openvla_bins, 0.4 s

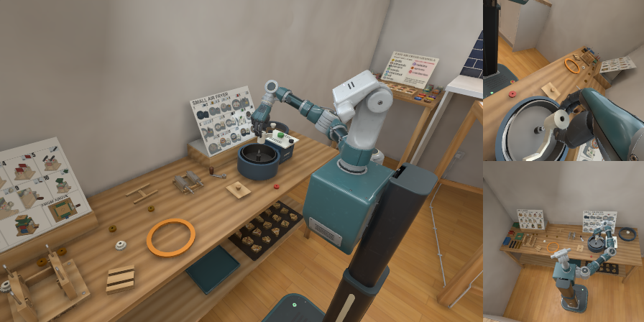R 100 -140 1277, -4 83 55, -55 44 -71, 27, tips 15 25 124, 24 68 125, 7 66 125, -10 43 56, -22 42 51. Base. Camera 815, 5 -83 -55

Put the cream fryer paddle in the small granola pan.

123 162 154 125 127 126 34 128 128 128 128 128 128 128 128 128 128 128 128 128 128 128 128 128 128
